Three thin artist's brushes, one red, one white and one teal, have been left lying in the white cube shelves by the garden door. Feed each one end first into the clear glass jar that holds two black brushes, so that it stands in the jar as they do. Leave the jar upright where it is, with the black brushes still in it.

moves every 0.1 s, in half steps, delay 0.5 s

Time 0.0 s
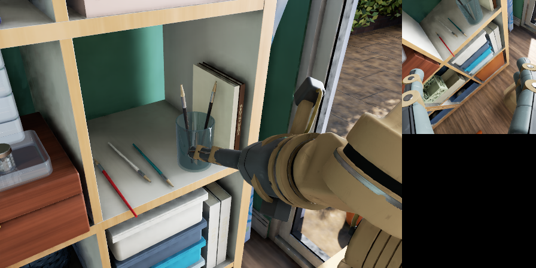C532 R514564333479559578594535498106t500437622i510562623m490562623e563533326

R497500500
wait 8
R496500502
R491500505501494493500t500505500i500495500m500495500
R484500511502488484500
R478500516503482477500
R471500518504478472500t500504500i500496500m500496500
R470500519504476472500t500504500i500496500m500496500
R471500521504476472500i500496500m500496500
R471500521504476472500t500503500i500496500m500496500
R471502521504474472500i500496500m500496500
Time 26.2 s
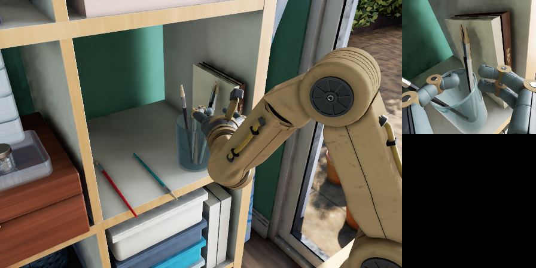C532 R511589414497512599596528499020t500482608i510516609m490516609e539540340

R493514489484518531500
R493514489484518531500
R493514487485516529500
R493514487485516529500
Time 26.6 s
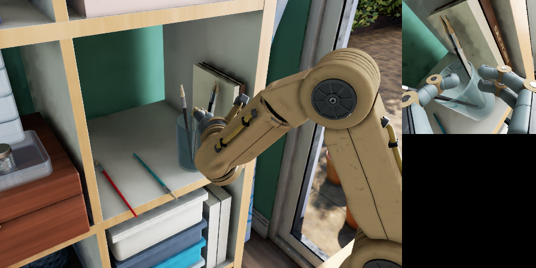C532 R511593412506524597586548483020t500482608i510516609m490516609e538540339

R491512488485518529500
R491512488485518529500
R489514489485518529500
R489514489485518529500
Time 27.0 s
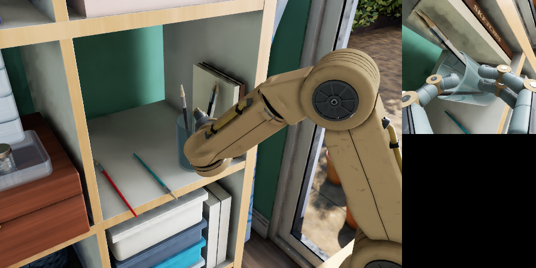C532 R510596410511536593572561468020t500482608i510516609m490516609e538540338

R489514489485518529500
R489514489485518529500
R487514487485518529500
R486512489485518529500
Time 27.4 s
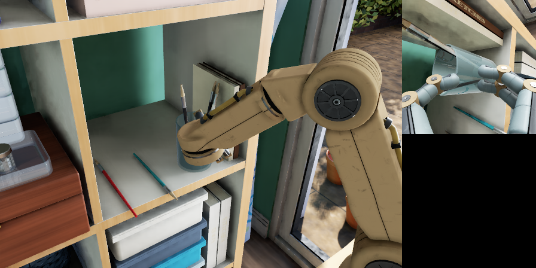C532 R508599407514550585549572450020t500482608i510516609m490516609e538540338

R486512489485520529500
R485514491484520528500
R485514491484518528500
R483514492485518529500
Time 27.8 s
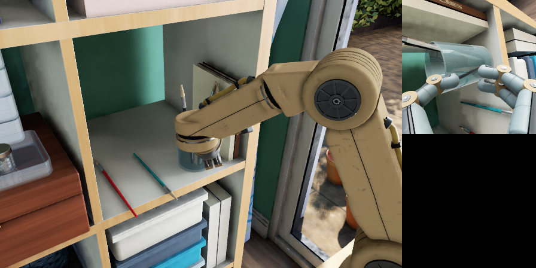C532 R506603404512563577524573436020t500482608i510516609m490516609e538540338

R482514494485520529500
R482514494484520528500
R482514494484520528500
R481514492485520529500
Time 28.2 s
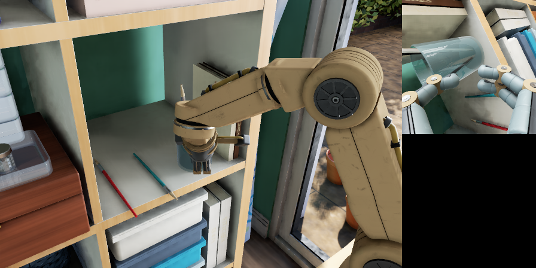C532 R503606402508574567498568426020t500482608i510516609m490516609e539540339

R479514494485520526500
R479512494485520526500
R478512493485522526500
R479514494485522526500
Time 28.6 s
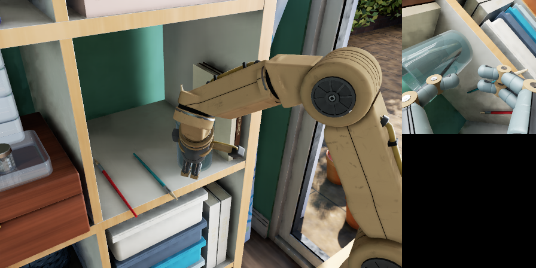C532 R500609400501582557473555421020t500482608i510516609m490516609e539540340

R479514494485522526500
R478514493485522526500
R476512494485522526500
R476512494485522526500
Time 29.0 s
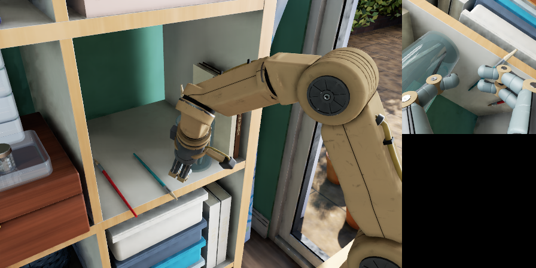C532 R495612398491587548450537422020t500482608i510516609m490516609e539541342

R476512494485522526500
R481510495487518520500
R487506497492514514500
R491504498495508509500
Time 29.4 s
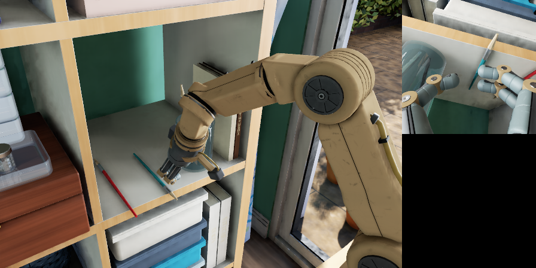C532 R490615397481590539432517429020t500482608i510516609m490516609e538542344

hold
R498500499
hold
R497502500498498496500
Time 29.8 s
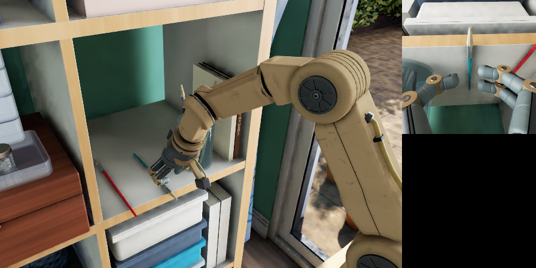C532 R486618396471590534420497439020t500482608i510516609m490516609e538543346

R496516505490498487500
R495530506482498478500
R494532508478498476500
R495530506477498474500
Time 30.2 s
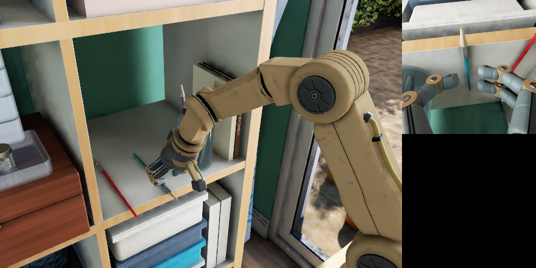C532 R485618396468589532418491444020t500482608i510516609m490516609e538543346

R495528504477498474500
R496524502477498477500
R497518500487500487500
R498512499
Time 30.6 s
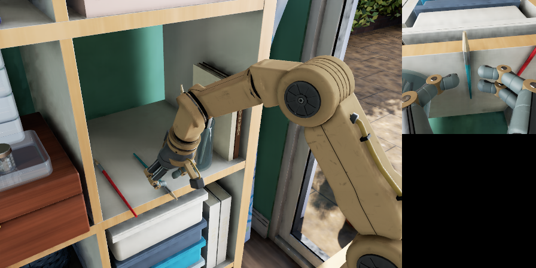C532 R485622396476594525418494443020t500482608i510516609m490516609e534547350

hold
R498504499500500500500t500501501
Rt500503501i500498501m500497500
Rt500505501i500496501m500495500
